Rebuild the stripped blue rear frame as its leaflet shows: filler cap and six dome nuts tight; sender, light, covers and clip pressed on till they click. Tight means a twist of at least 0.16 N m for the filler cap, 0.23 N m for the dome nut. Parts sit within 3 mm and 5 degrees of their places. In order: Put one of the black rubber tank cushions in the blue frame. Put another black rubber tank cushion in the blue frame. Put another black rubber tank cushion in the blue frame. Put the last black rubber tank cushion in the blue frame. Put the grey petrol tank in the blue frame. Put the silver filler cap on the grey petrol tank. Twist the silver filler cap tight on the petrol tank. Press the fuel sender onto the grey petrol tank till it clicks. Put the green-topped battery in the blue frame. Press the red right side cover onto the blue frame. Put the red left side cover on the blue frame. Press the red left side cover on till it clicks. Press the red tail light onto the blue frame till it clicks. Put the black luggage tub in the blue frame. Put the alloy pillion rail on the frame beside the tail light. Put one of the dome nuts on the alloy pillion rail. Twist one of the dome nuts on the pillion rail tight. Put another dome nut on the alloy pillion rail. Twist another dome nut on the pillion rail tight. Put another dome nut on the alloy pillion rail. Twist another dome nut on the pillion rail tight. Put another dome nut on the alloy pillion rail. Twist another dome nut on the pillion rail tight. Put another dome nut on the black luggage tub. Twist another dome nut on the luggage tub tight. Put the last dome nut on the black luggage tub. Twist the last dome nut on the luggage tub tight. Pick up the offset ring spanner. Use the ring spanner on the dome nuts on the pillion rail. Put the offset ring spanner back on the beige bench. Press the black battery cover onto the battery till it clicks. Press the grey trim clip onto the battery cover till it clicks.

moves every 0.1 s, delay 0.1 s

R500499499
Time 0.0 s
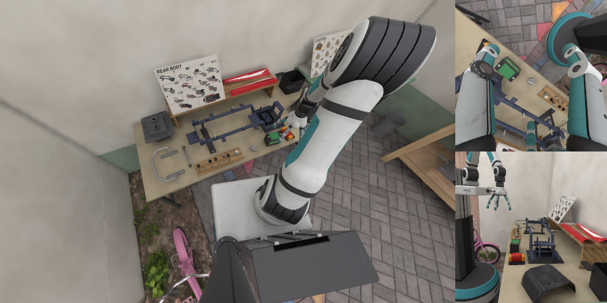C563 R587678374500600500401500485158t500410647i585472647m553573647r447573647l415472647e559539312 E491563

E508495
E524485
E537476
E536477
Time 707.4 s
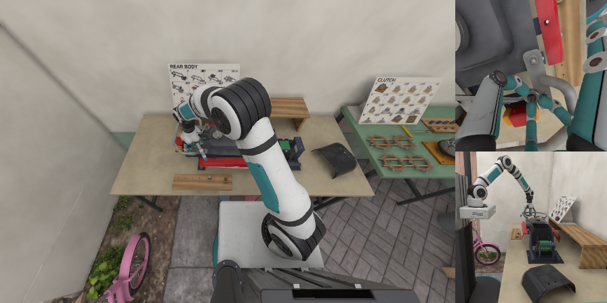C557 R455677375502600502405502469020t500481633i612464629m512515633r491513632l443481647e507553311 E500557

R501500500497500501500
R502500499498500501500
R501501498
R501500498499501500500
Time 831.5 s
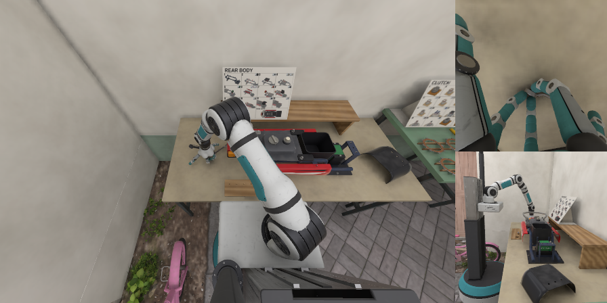C557 R468723382502600505592496538156t500376623i513495646m569595629r490513646l484495646e502578329 E500557

R503498497512500511500i504499502
R503498496512500510500i504499501
R502498497508500506500i501500500l500500499
Ri499500498
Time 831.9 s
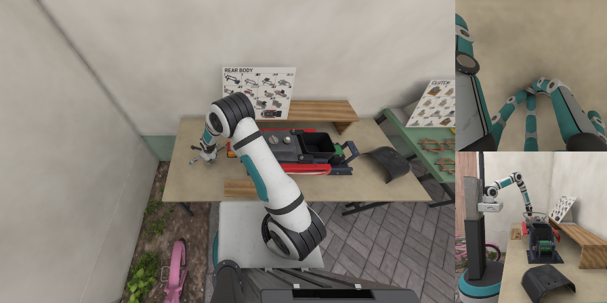C557 R469722382489597520592503538156t500376623i518495648m569595629r490513646l485495647e504572327 E500557

Ri497501499
Ri497501499
Ri496501499l500500501
Ri495501498
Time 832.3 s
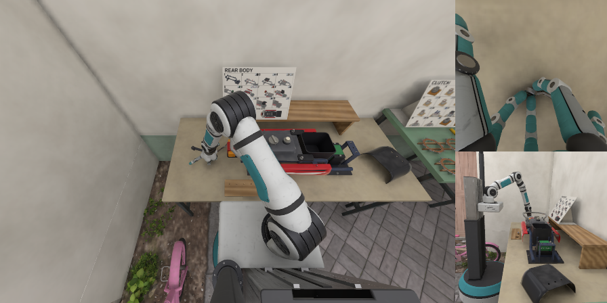C557 R469722381487596523592504538156t500376623i517495647m569595629r490513646l484495646e504572327 E500557

Ri495501498
Ri496500498l501500500
Ri499499499l502500499
Ri502499500
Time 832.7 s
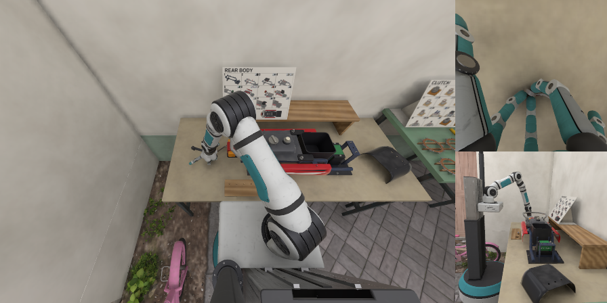C557 R469722381487596523592503538156t500376623i512496646m569595629r490513647l484495647e504572327 E500557

Ri506498502
Ri505499502l501500499
Ri502500501l499500500
Ri499501500l499500500
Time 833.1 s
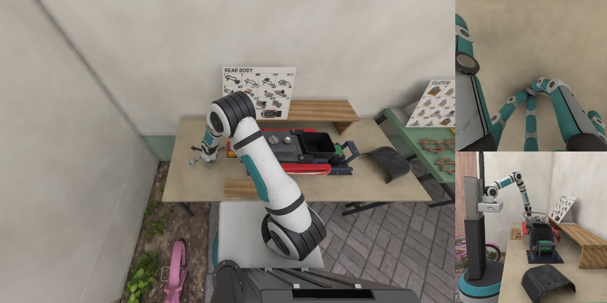C557 R469722381487596523592503538156t500376623i517494647m569595629r490513647l486495646e504572327 E500557

hold
hold
hold
hold
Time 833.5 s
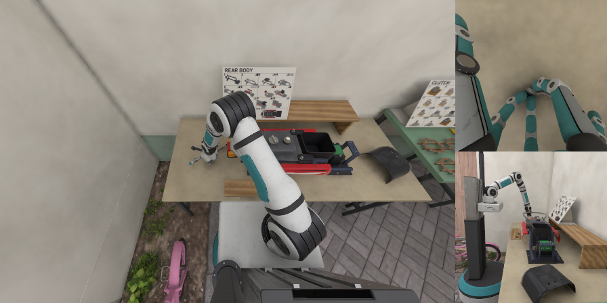C557 R469722381487596523592503538156t500376623i516494647m569595629r490513647l485495646e504572327 E500557

Ri495502500
hold
Ri493503499
Ri493503498
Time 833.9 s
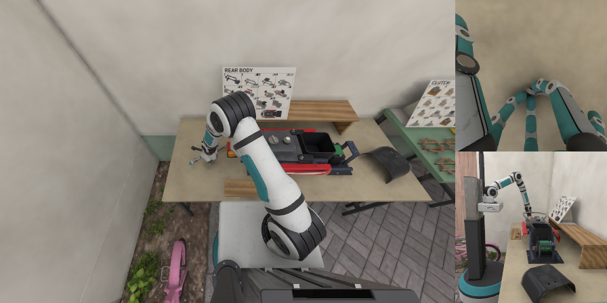C557 R469722381487596523592503538156t500376623i513496648m569595629r490513647l484495646e504572327 E500557

Ri493502497
Rl501499501
Ri498500497r501499500
Ri502499499r502499500
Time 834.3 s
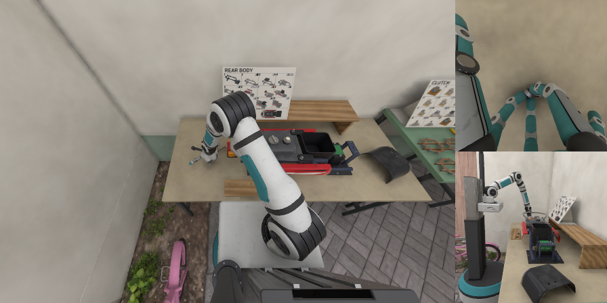C557 R469722381487596523592503538156t500376623i508497646m569595629r490514647l484495647e504572327 E500557

Ri506498500r503498500
Ri508497502r504498500l501500499
Ri507497503r503499499
Ri500500501r501500499l500500499
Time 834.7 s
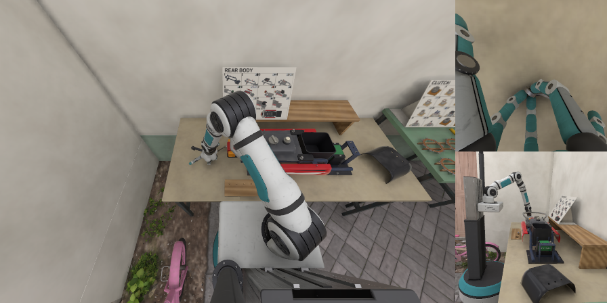C557 R469722381487596523592503538155t500376623i513496646m569595629r492512647l485495647e504572327 E500557

Ri497501500r498501500l499500500
Ri495502499
hold
R502499499502500503500
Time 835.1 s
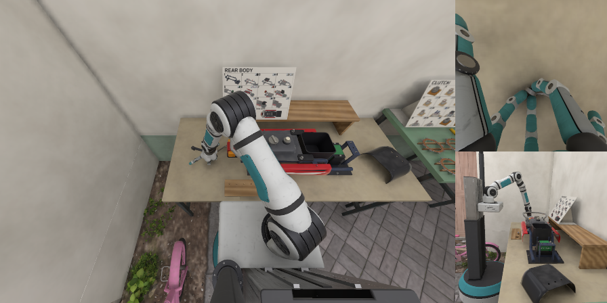C557 R469722381487596523592503538155t500376623i514495647m569595629r492513647l485495646e504572327 E500557

R503499497506500506500
R504498496509500508500
R504498495510500509500
R504498496508500507500
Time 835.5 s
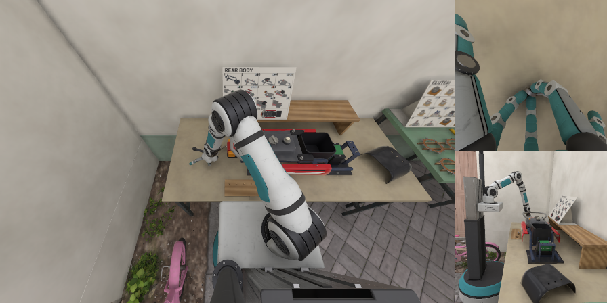C557 R469722381479592532592508539156t500376623i512496647m569595629r491513647l485495646e505570326 E500557

hold
Ri499500499
Ri498501499
Ri497501499
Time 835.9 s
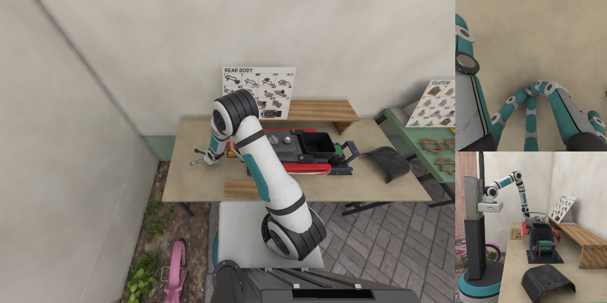C557 R470722380475590536591510539156t500376623i512496647m569595629r491513647l485495646e506570327 E500557

R501499499502500502500r499500500
R502499497505500504500i497501499
R504499496507500506500r499501499
R504499496508500507500
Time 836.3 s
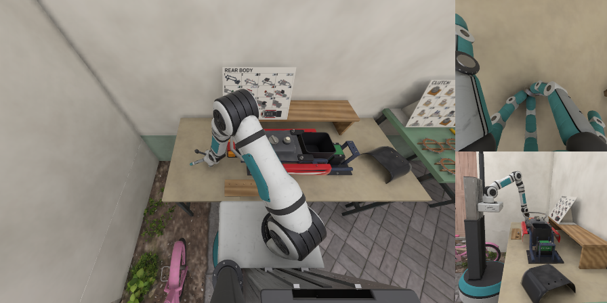C557 R470722380472587540591511540156t500376623i511497647m569595629r490513647l485495647e506570327 E500557

R504499496508500506500i500500499r501500500
R504499496508500506500i501500499
R503499496506500505500i502499500l500501500
Ri503499501l501501500
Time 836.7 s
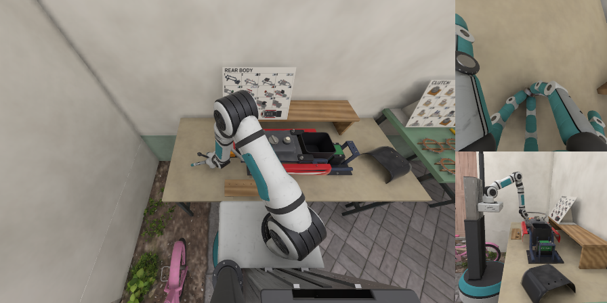C557 R471721379464579550590515541156t500376623i511496646m569595629r490513647l484495647e506572328 E500557

hold
Ri501500501l501500500
Ri499500500l501499499
Ri496501500
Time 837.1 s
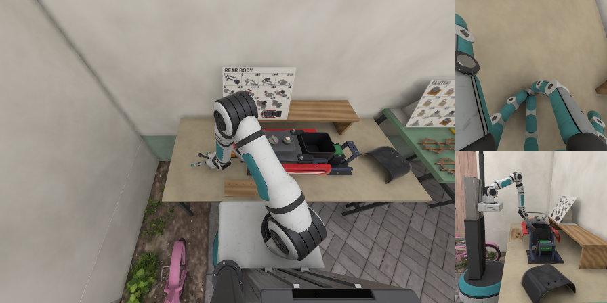C557 R471721379463578551590515541156t500376623i514496647m569595629r491513647l485496647e506573328 E500557

Ri495502499
Ri492503498l500499500
Ri491503497
Ri489503496
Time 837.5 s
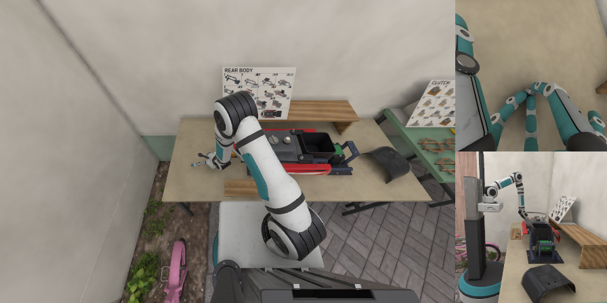C557 R471721379463578551590515541156t500376623i511496648m569595629r491513647l484495647e506573328 E500557

Ri489504494
Ri490503493l502499500
Ri497501497l503500500
hold
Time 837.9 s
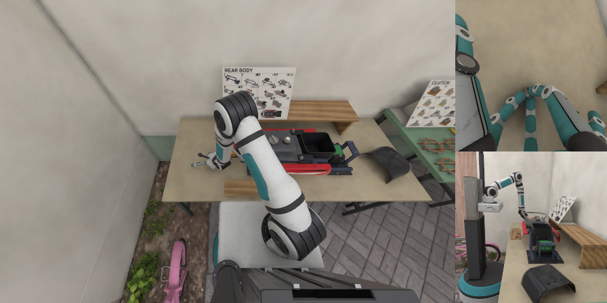C557 R471721379463578551590515541157t500376623i506498645m569595629r489514647l484495647e506573328 E500557

hold
R502499498501500501500i505498502l501500499
R503499497i507497503r503498498l501500498
R503499497501500501500i508497503
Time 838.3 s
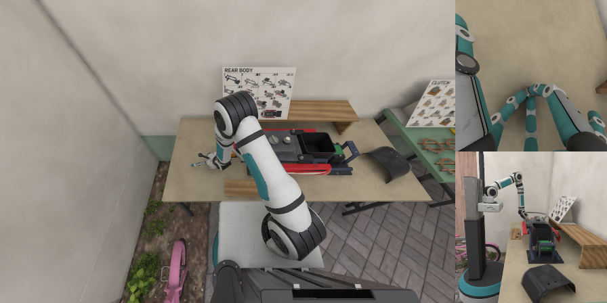C557 R472721378463578551590516541156t500376623i511496647m569595629r491513647l485495647e506573329 E500557

Ri506498502r501499500l500500498
Ri500501500r499500501l500500499
Ri496502498r499501501l499500501
Ri495502498
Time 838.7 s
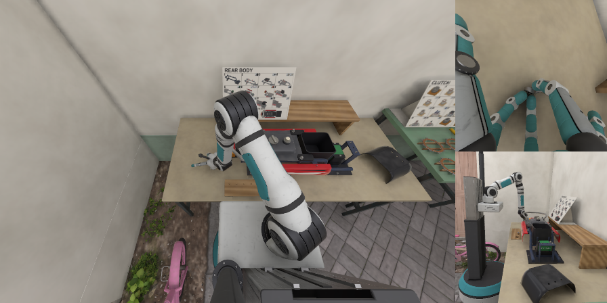C557 R472721378462577551590516542155t500376623i515495649m569595629r491513647l485495645e506573329 E500557

Ri496501498l500500501
Rt500499499i498500499
R500499500496500497500l501500500
R499499501492500493500i498500500
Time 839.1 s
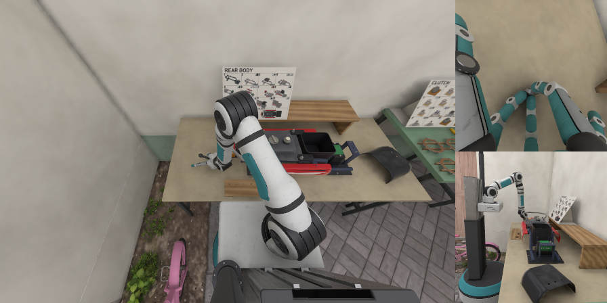C557 R472721378463578551590516541156t500375623i513496648m569595629r491513647l484495646e506573329 E500557

R499499502489500491500t500499499l501500500
R499500501489500491500
R500499501493500494500t500499499i497501498
Ri497501498l501499500
